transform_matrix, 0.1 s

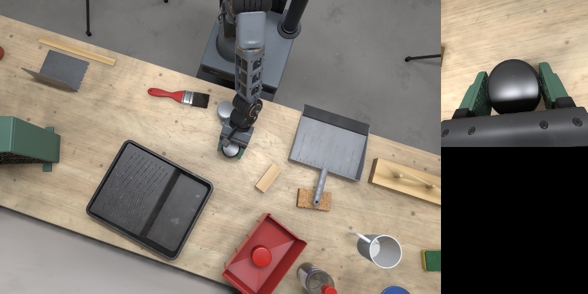R 456 104 43, 69 -4 -72, -6 -100 0, 62. Camera 629 126 1173, -15 -5 -99, -32 95 0
matrix: 0.721 -0.057 0.690 0.456 -0.041 -0.998 -0.040 0.104 0.692 0.001 -0.722 0.043; gripper: 0.062

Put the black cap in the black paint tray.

matrix: 0.717 0.004 0.697 0.471 0.001 -1.000 0.004 0.097 0.698 -0.002 -0.717 0.071; gripper: 0.058
